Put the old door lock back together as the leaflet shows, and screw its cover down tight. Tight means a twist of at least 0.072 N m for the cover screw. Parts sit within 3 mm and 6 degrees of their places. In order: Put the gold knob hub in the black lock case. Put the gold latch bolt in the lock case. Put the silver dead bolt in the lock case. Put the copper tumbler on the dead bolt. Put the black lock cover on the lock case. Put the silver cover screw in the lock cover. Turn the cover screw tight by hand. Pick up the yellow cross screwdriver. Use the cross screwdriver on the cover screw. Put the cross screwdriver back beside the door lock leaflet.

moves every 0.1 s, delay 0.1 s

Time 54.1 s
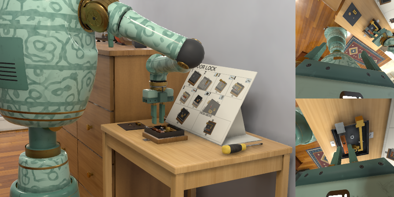C511 R512599640501600500588499547025e535531575 L453534683508598482576482437110e393515725

R486494537
R483498546499502500506
R481499550
R481499550500502500505
R481499549501503500500
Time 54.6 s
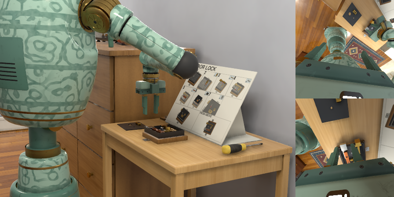C511 R504596660501600499590500545037e532542594 L453534683508598482576482437110e393515725

R481499548
R483501545500502500500
R485504540
R489512528501501500500
R493518517501501500500
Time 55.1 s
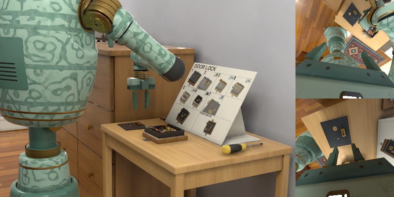C511 R494597685501600498591500541042e523547620 L453534683508598482576482437110e393515725

R496519508501501500500
R499515503e491510498
R500510500
hold
R500501499
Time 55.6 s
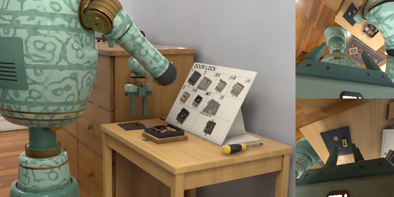C511 R492606690501600499592500540042e517552623 L453534683508598482576482437110e393515725

hold
hold
R500500500
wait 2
R500507500501500500495
R499514500501500500490
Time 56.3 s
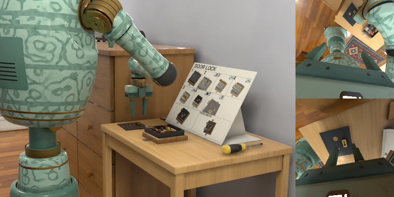C511 R492606691501600500592500540042e516552623 L453534683508598482576482437110e393515725

R499518499
R500519499500501499494
R500516499
R500510500
R500505500
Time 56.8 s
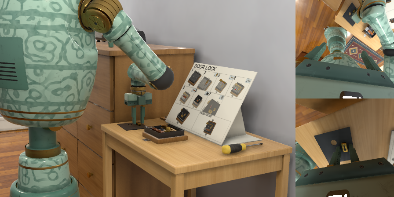C511 R492615690501600500592499539026e514555622 L453534683508598482576482437110e393515725

hold
hold
R499500500500500500474
hold
hold
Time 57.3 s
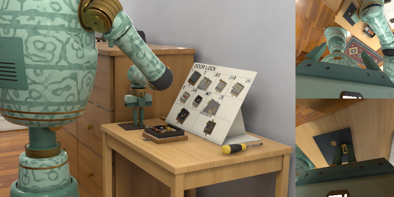C511 R492616690501600500592499539015e513556622 L453534683508598482576482437110e393515725

hold
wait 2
R500490499
R500480499500498500500
R501468499500491500500
R502461497500482501500
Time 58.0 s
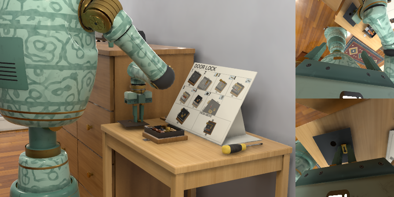C511 R492611690501600500591499542016e515554622 L453534683508598482576482437110e393515725

R503465492500472501500
R505473487500465501500
R507480482499462500500
R509486478499462500500e511495482
R509491476500462501500
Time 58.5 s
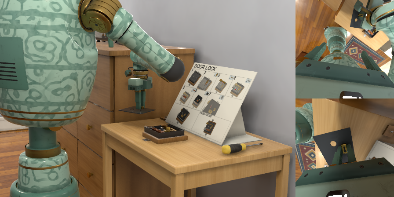C511 R495596684501600500552500585016e523547619 L453534683508598482576482437110e393515725

R509495475500461501500
R510497475499462500500
R510499474499462500500
R510499474499462500500
R510499474499462500500e505498474
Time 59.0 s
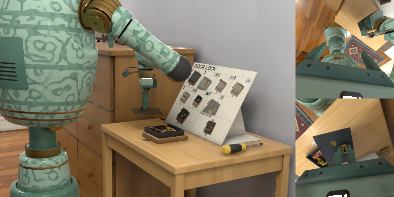C511 R501594669500600499475501597016e529545603 L453534683508598482576482437110e393515725

R510499474499462500500
R510500474500462500500
R510499474500462500500
R510499474499462499500
R510499474499463499500
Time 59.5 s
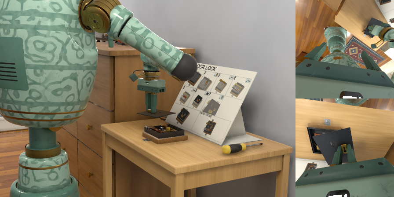C511 R506594656501600499422501562016e531542591 L453534683508598482576482437110e393515725

R510499475500463500500
R510499474500462499500
R510499474500462499500
R510500475500462499500
R509502476500464499500
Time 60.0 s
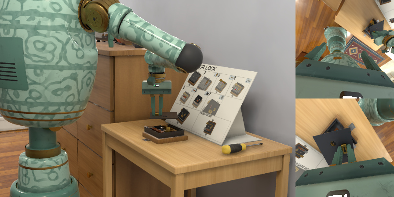C511 R512595643503600500400503495016e534534576 L453534683508598482576482437110e393515725

R508507479500469499500
R506513483500476500500
R504514490500486500500
R502512496
R500508499500499499500
